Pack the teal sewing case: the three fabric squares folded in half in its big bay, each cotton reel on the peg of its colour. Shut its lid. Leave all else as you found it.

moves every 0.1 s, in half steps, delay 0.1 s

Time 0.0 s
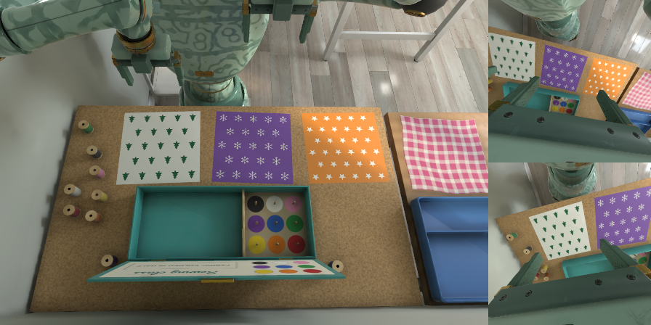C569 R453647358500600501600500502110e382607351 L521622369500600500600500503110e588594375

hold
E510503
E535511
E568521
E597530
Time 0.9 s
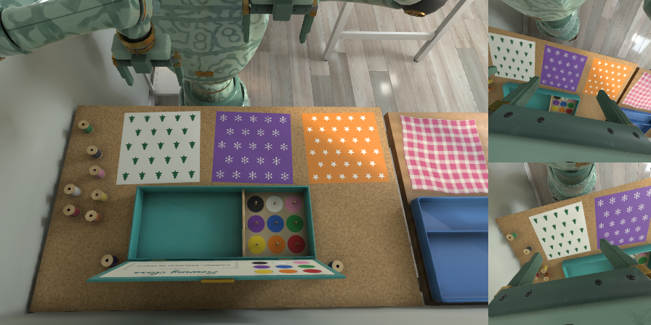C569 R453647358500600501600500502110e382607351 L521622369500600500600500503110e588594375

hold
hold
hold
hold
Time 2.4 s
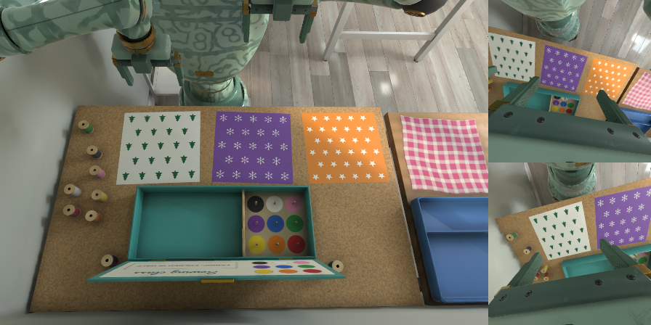C569 R453647358500600501600500502110e382607351 L521622369500600500600500503110e588594375

E413513
E449507
hold
hold
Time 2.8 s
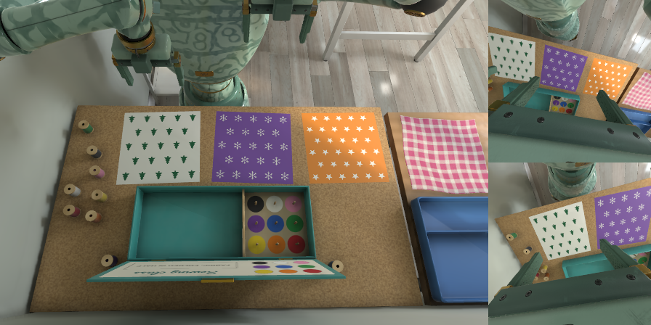C569 R453647358500600501600500502110e382607351 L521622369500600500600500503110e588594375

hold
hold
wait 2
B500501500
B500509500
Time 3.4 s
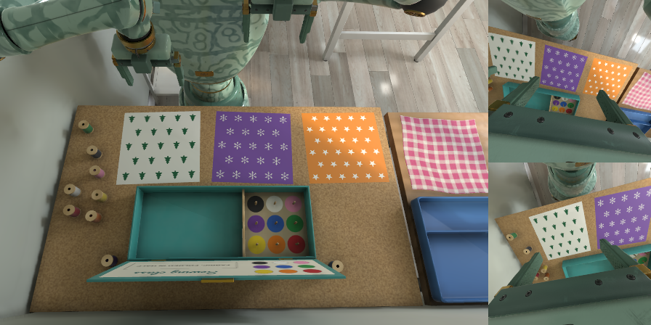C569 R453647358500600501600500502110e382607351 L521622369500600500600500503110e588594375

L501500502 B500521500
L507500501 B500533499
B500541499
R503498503 B500542500
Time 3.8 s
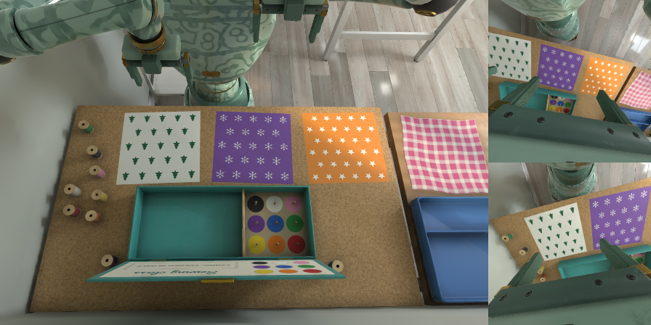C569 R463647359500600501600500502110e395607351 L531622369500600500600500503110e601594375

B500538500
B500528500
B500514500
hold
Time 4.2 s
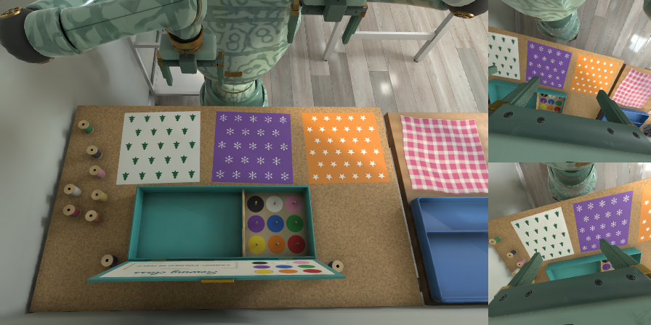C569 R478647359499600501600501502110e407607351 L547622370499600500600501503110e613594375

hold
hold
hold
hold
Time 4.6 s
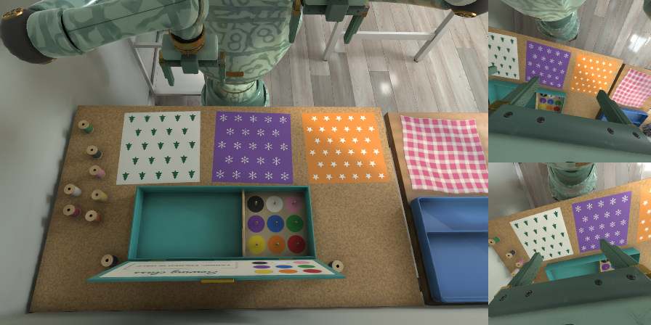C569 R477647359500600501600500502110e407607351 L546622370500600500600500503110e613594375

hold
hold
hold
hold
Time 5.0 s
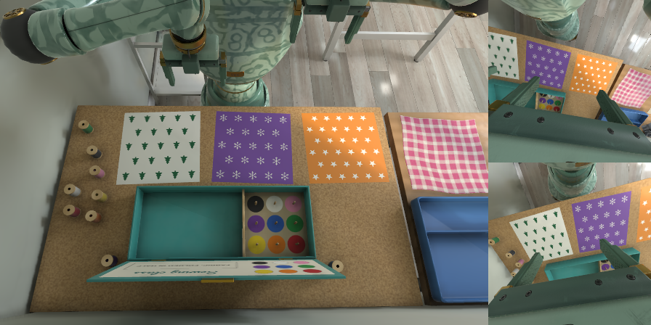C569 R478647359500600501600500502110e407607351 L546622370500600500600500503110e613594375

E504500
E523500
E553500
E580500
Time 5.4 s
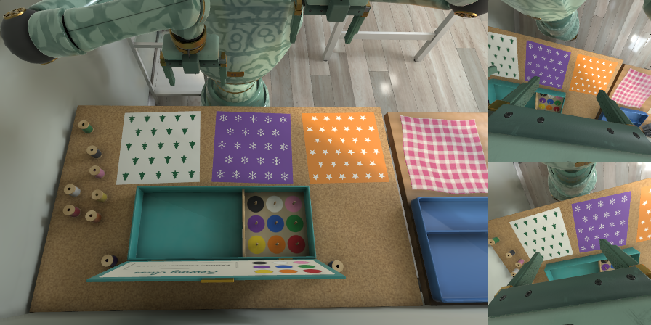C569 R478647359500600501600500502110e407607351 L546622370500600500600500503110e613594375

E590500
E578500
hold
hold
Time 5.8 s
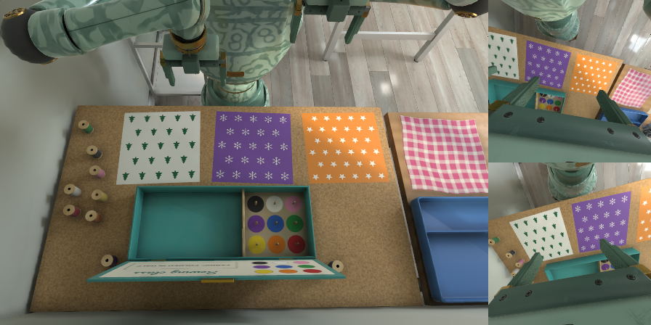C569 R478647359500600501600500502110e407607351 L546622370500600500600500503110e613594375

hold
hold
hold
hold
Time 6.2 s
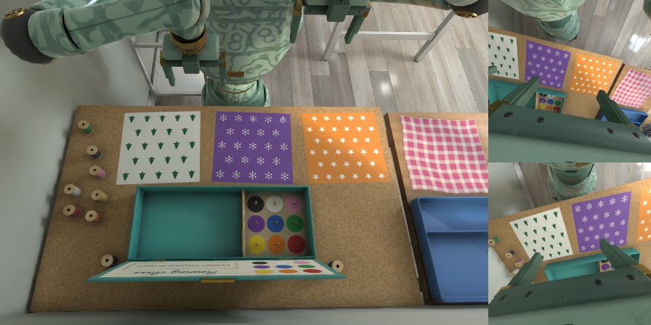C569 R478647359500600501600500502110e407607351 L546622370500600500600500503110e613594375

hold
R504516498502514498495 L498524494502486502495
R508532496502530496490 L496548488502472504490
R508538492504536496500 L498556484504466504500
R508536492504534496495 L498554486504466504495
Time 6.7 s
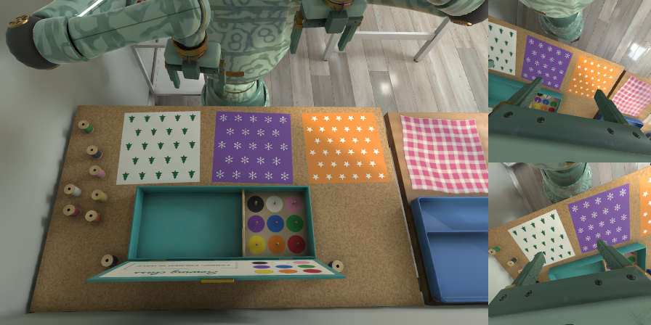C569 R479653358502600503599498484100e407612350 L546630367497600502598502519100e615600374

R508536494502534496500 L496554488504466504500
R508536496502534496495 L496554486502466504495
R508536494504534496500 L496556486502468504500
R510536492504534496495 L496556486504468502495
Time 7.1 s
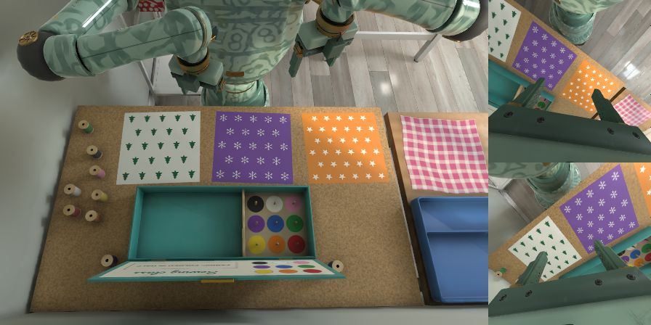C569 R481661356506600504591497459090e407620350 L545643364494600503590504544090e617609373

R510536492504536496500 L496554486504466504500
R508538494502536496495 L496554486502466504495
R508536494502534496500 L496554486502468504500
R508536494504534496495e498544504 L496554484504468504495
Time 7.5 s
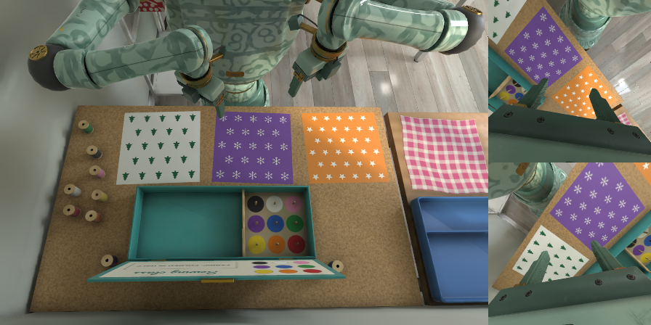C569 R483669355509599505577496437080e406628350 L544655360491599504576504565080e618618372

R508536492504534496500e502544504 L496554484504466504500
R510536492502534498495 L496554484502466504495
R510536494502534496500 L496554486502466504500
R508536494502534496495 L496554486504466504495
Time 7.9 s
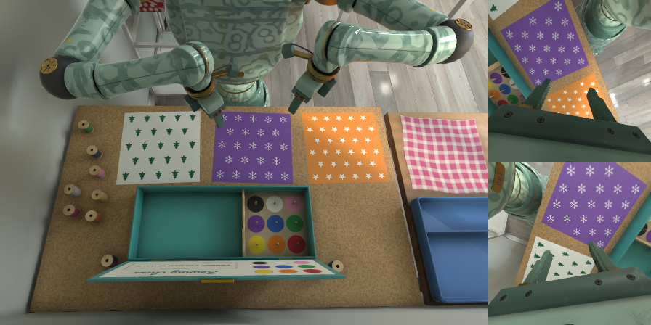C569 R485677353513599504558496419070e406637351 L543668357487599504557504582070e619626374

R506536492504534496500 L494554484504468504500
R508536492504534496495 L496554484502468504495
R510536492502534496500 L496554484502466504500
R510536494502534496494 L496554484502466504494
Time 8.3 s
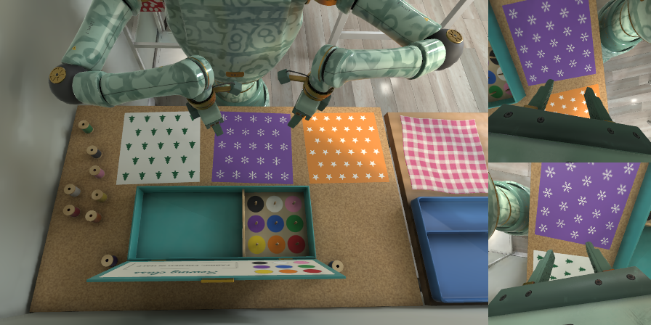C569 R487685351517599503535497406060e406645353 L543680353483599503534503594060e620634375

R508536492502536496500 L496554484504466504500
R508536492502536496495 L496554484504466504495
R508536492504534496500 L496554484502466502500
R508534492504532496500e504538516 L496550486502470502500
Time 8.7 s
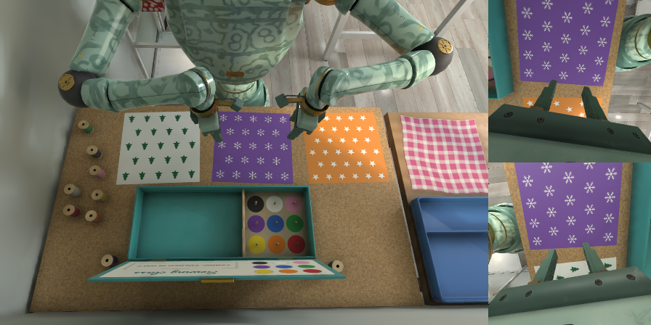C569 R489693349520598501508499400049e406652356 L542692349480598501509501600049e619641377

R504520496502520498500e504526512 L498532490502482502500
hold
R500500502
hold
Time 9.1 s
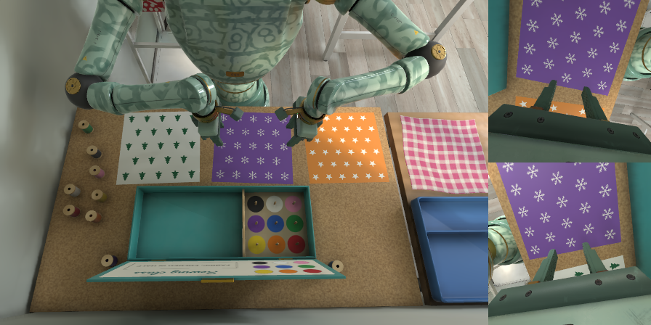C569 R489696348521598500499500400049e407656357 L542697348480598500501500600049e619644378

hold
hold
L500498502
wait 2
R500522500 L496522498
R500546500 L494548494
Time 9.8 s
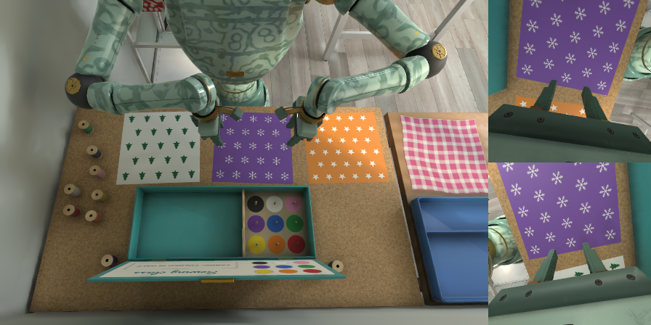C569 R489698348521598500500500400049e407657358 L542698348480598500501500600049e619645378

R498556500 L494558494
R498552502 L496554494
R498538502 L498540498
R500524500 L498524500
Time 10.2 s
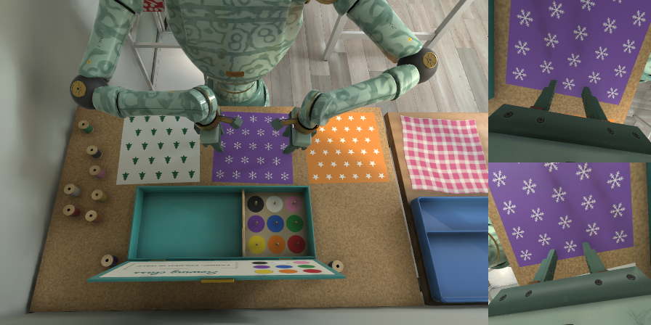C569 R489709348521598500500501400049e406662361 L541710346480598501501500600049e617650378

hold
R500502502 L500502500
hold
hold
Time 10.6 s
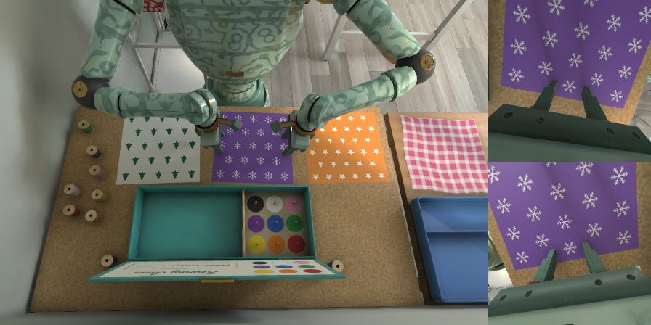C569 R489711348521598500500500400049e406663361 L541711346480598500501500600049e617651378

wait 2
R500502500 L500502502
R500506500 L500506502
R500508500 L500506502
R500506500 L500506500
hold
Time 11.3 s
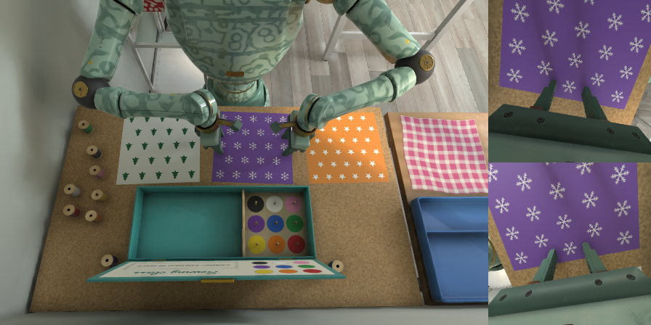C569 R489711348521598500500500400049e406663361 L541712346480598500501500600049e617651378

hold
R500506500500500500490 L500504500500500502490
hold
hold
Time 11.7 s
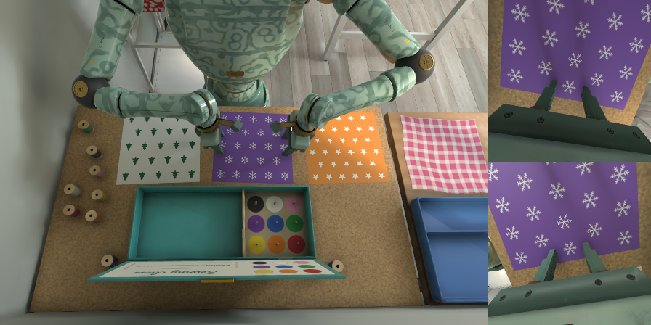C569 R489711348521598500500500400040e406663361 L541712346479598500501500600040e617651378

hold
R500506502500500500490 L500504500500500500490
hold
R500506500500500500497
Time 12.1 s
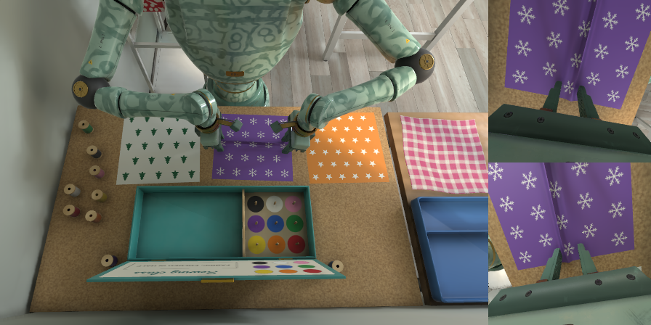C569 R489711348521598500500500400031e406663361 L541712346479598500501500600031e617651379

hold
R500506500500500500490 L500504500500500500490
hold
L500504500500500500497
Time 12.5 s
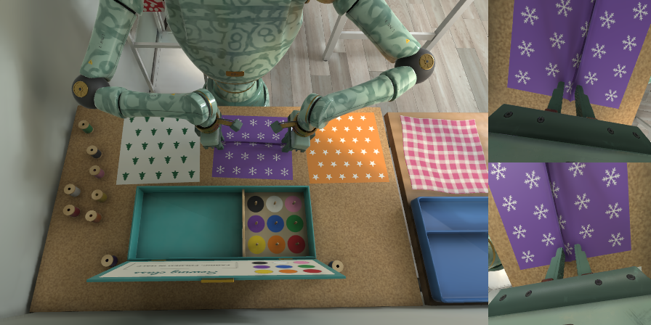C569 R489711348521598500500500400020e406663361 L541712346479598500501500600021e617651379

hold
R500506500500500500490 L500504500500500500490
hold
hold
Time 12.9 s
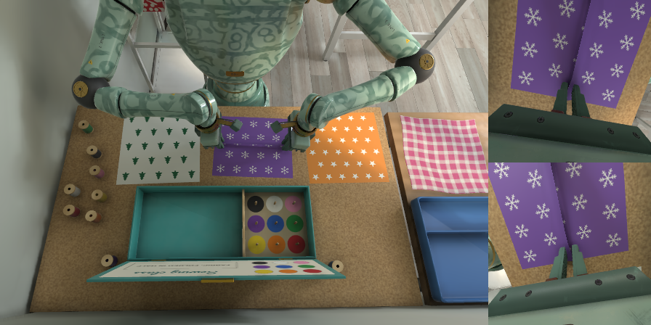C569 R489711348521598500500500400011e406663361 L541712346479598500501501600010e617651379

hold
R500506500500500500494 L500502502502500500495
R500504500500500500494 L500502502502500500495
hold
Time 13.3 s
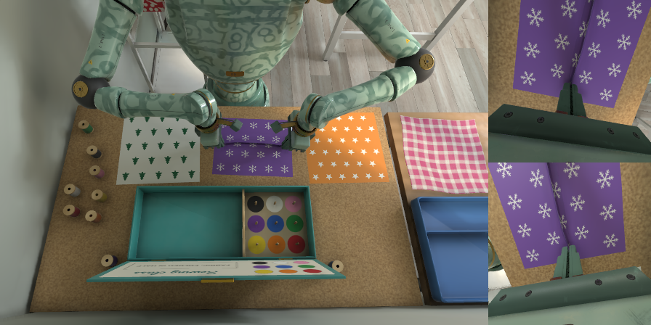C569 R489711348521598500500500400002e406663361 L541712346479598500501500600002e617651378

hold
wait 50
R500492502 L500488500
R500478502 L500476502500500498500
R500468500 L500468502
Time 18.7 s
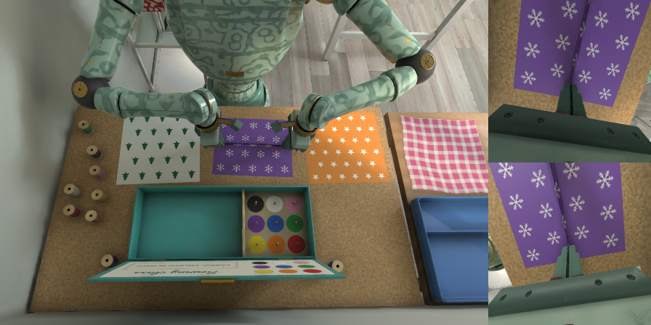C569 R489709348521598500500500400002e406662361 L541710346479598500501500600002e617650378

R500464500 L500464500
R500458500 L500458500
R500450500 L500452500
R500446502e504478486 L500448502
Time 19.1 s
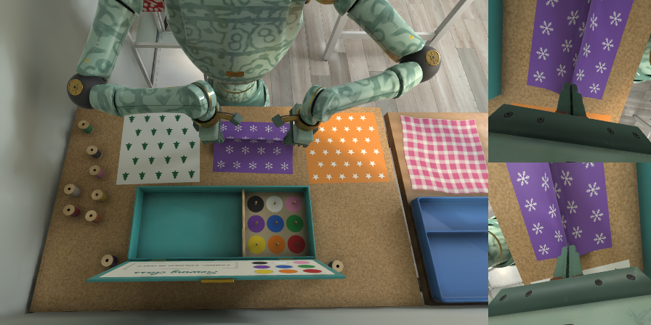C569 R489700348521598500500500400002e406657358 L541701346479598500501500600002e618646377

R500446502 L502446502
R500446500 L502446500
R500448498 L500448500
R494450494 L492450496
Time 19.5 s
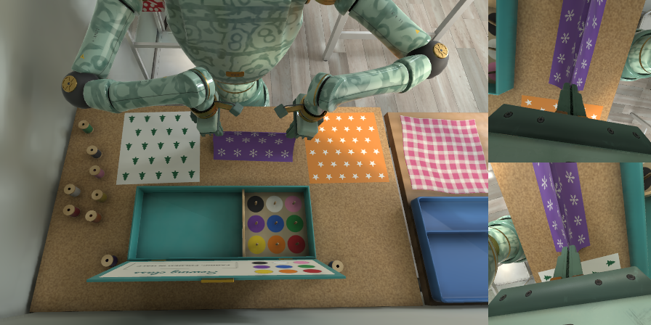C569 R489688348521598500500500400002e407651355 L541689346479598500501500600002e618641375

R486452490 L486454492
R482454488 L484454488500498500500
R486458488 L486458488
R492474492 L492474494
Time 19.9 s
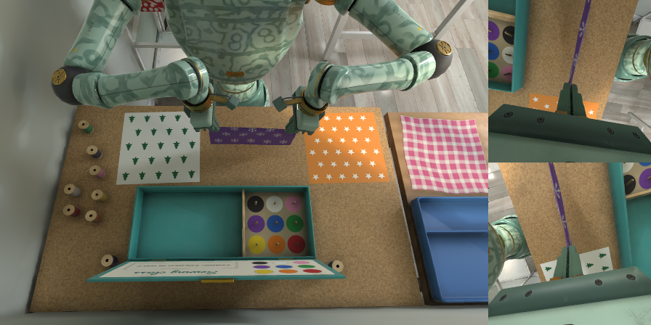C569 R486678345521598500500500400002e405645353 L538679344479598500500500600002e616636371

hold
hold
L500500502
hold
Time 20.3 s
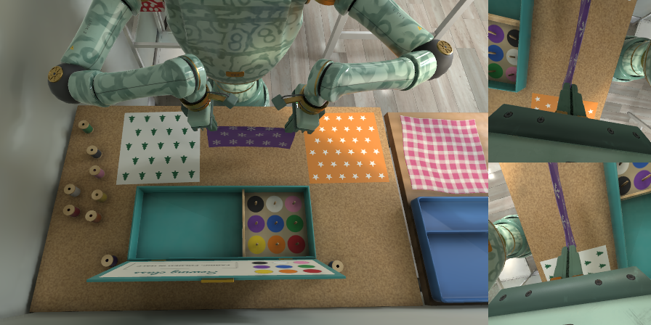C569 R486677345521598500500500400002e405644353 L537678344479598500500500600002e615636370

hold
hold
hold
hold
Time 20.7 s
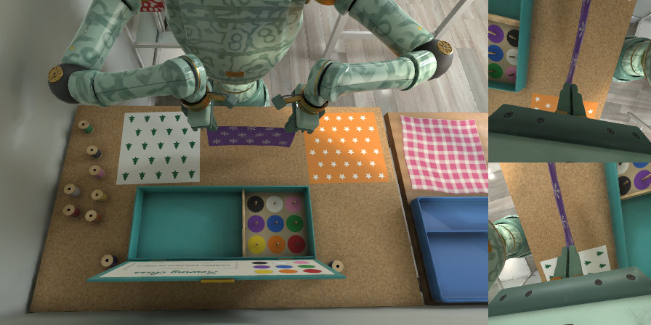C569 R486677345521598500500500400002e405644353 L537678344479598500500500600002e615636370

hold
hold
hold
hold
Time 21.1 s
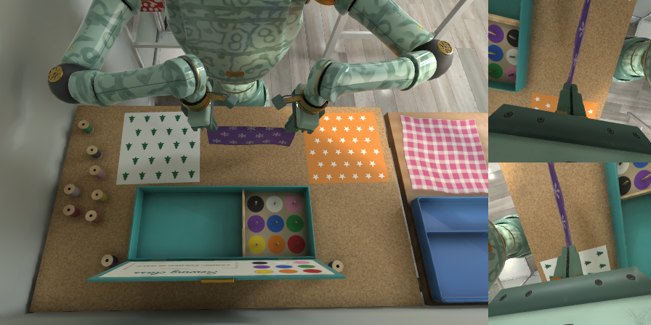C569 R486677345521598500500500400002e405644353 L537678344479598500500500600002e615636370

hold
hold
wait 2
R488490478496500502500 L490490478496500500500
R479482454492498502500 L479482454492498500500
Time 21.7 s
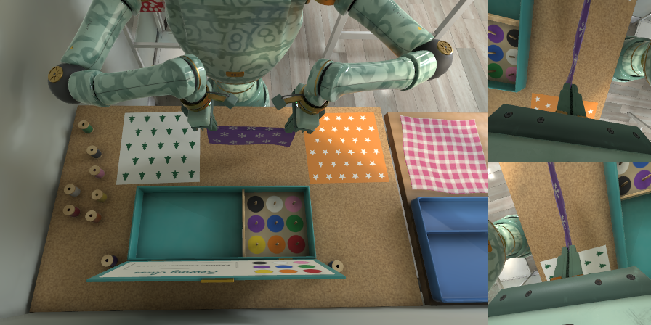C569 R486677345521598500500500400002e404643353 L537678343479598500500500600002e614635369

R473478443490498500500 L473480445490498500500
R473480443490500500500e484486506 L475480448490500500500
R475478444490500500500e488488504 L475478448490500500500
R477480446490498500500 L475480448490498500500
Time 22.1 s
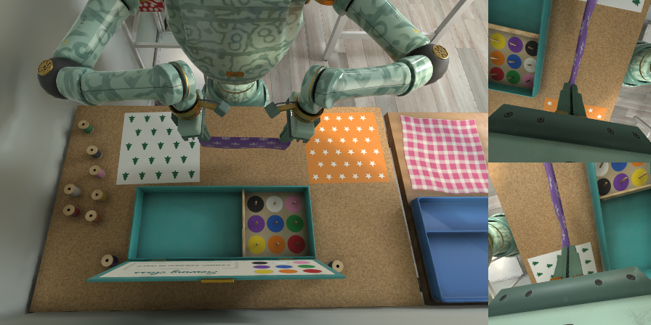C569 R480673332521598493501493400002e401639354 L532673332479598493499507600002e608633363

R475480446490498500500 L475478446490498500500
R473480445490500500500 L475480446490498500500
R469486441490500502500 L469486443490500500500
R463494439490500502500 L463494439490500500500
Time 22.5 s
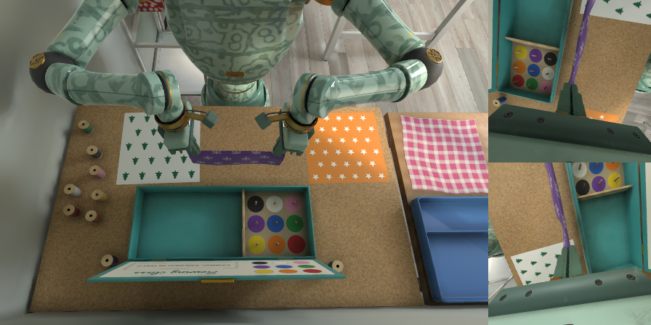C569 R475669320521597487502486401002e398635355 L526669320480597486498514599002e600630357

R459496437490500500500 L461496437490500500500
R459496437490500500500 L461496437488500500500
R461496437490500500500 L461496437488500502500e450504477
R461496437490500500500 L461496437490500502500e448504479
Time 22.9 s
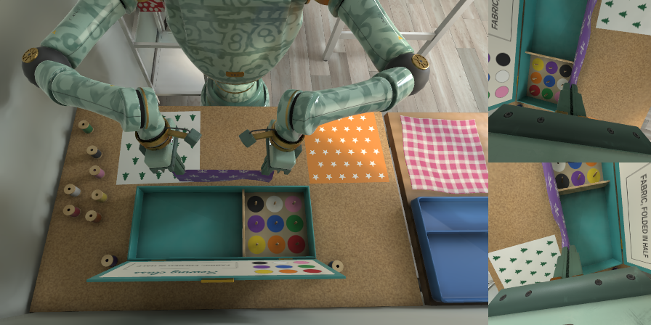C569 R466668306521596480502479402002e396634356 L518669306480596479498521598002e590629352

R461496437490500500500 L461496437490500500500e444500479
R461496439490500500500 L459496437488500500500
R463500445490500502500 L463500443490500500500
R467502449490500502500 L467502449490500500500
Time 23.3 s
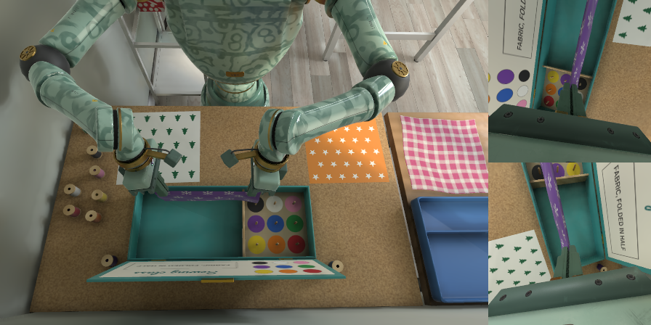C569 R458668292522594474502473404002e395633356 L509668292480594473498527596002e577629348

R471504451490502500500 L469504451490500502500
R469504451492502500500 L469504451490500502500
R469504453492500500500 L469504451490500500500
R469504453490500500500 L469504449490500500500
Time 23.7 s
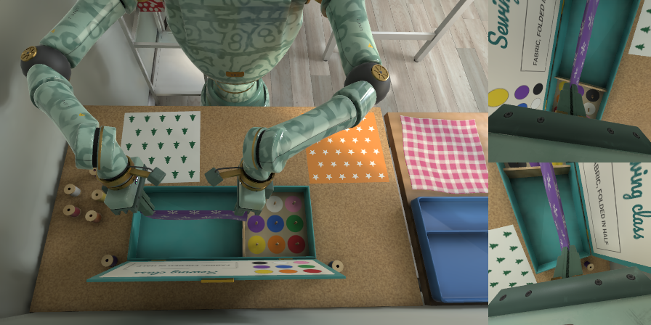C569 R451669281521592468502467406002e397634356 L503669281480592467499533594002e567629346

R469504453490500500500 L469504449490498500500
R471506453492500502500 L471506453490498500500
R483514466 L483514466
R496524478 L494524478
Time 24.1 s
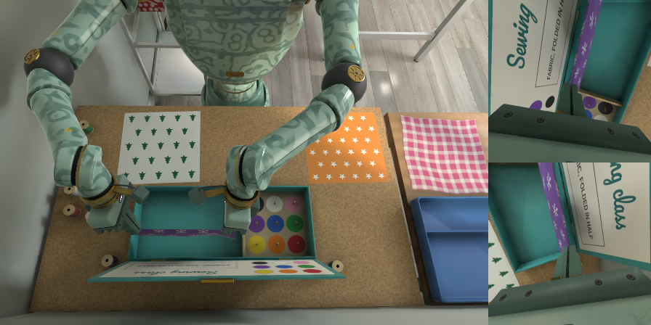C569 R445670271521590463502462408002e399634354 L496671271481590462498539592002e555629346

R502528484498500500500 L500528482
R500528484e516522496 L500530482
R500528484 L500530484
R500528486 L500528486
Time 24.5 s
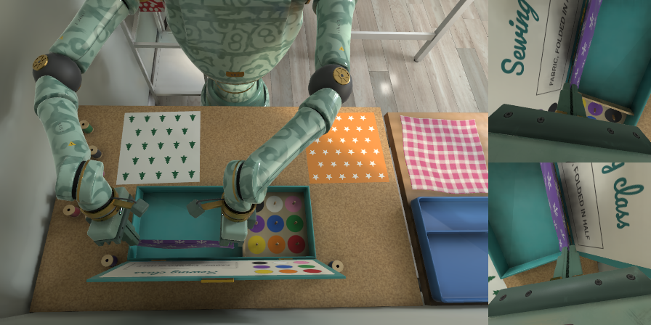C569 R445677267522590463502461408002e403638353 L496677267481590462498539592002e549632346

R500516492 L502516490
hold
hold
hold
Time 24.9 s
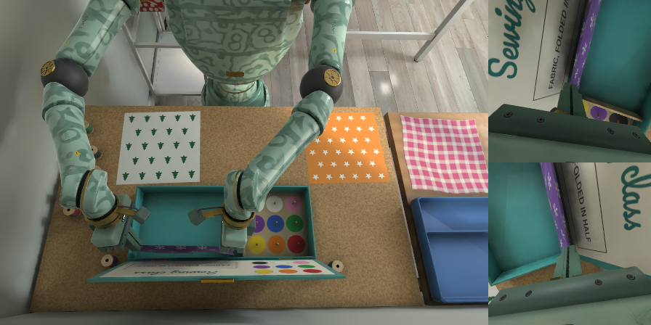C569 R445680265522590462502461408002e404639352 L496681265481590461498539592002e547632347

hold
hold
hold
R500496502
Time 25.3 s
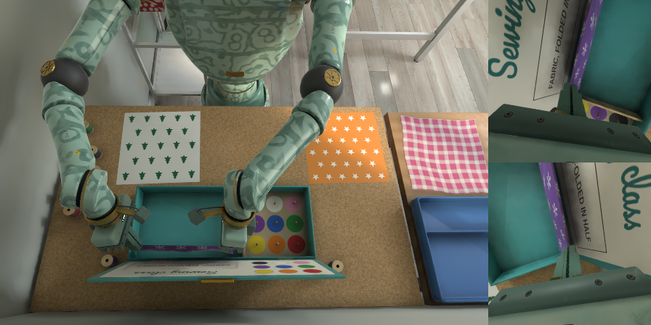C569 R445680265521590462502461408002e404639353 L497681265481590461498539592002e547632347

hold
hold
hold
hold
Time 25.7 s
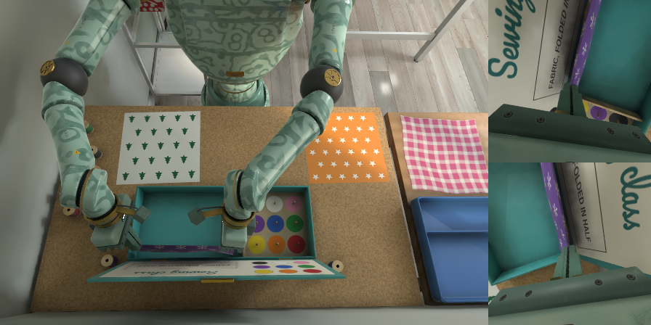C569 R445680266521590462502461408002e404639353 L497681265481590461498539592002e548632347

hold
R502512506 L500512504
R502526510 L502524508
R502530510 L502530512
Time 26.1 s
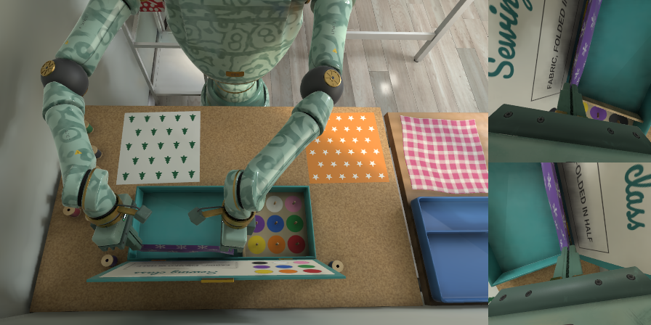C569 R445683266521590462502461408002e403641353 L497683266481590461498539592002e548634347

R504528510 L502528512500500502500
R502526516502500500500 L502526516502500502500
R500522522506500500500 L502522522506500500500
R500520526508500500500 L500520526508500500500
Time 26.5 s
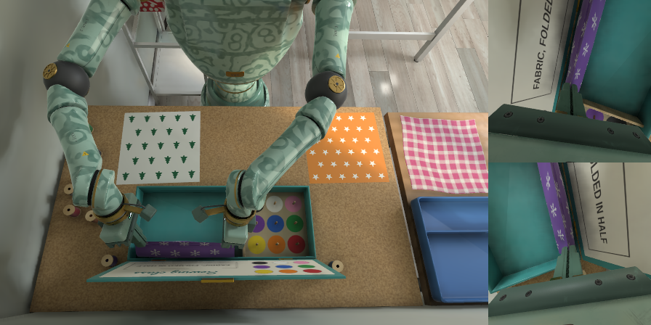C569 R445689269521591464502463407002e402644355 L497689269480591463498537593002e552638347

R500520526508500500500 L500520524508500500500
R500520524506500500500 L502522524506500500500
R500522524506500500500 L500522524506500500500
R500522524508500500500 L500520524508500500500
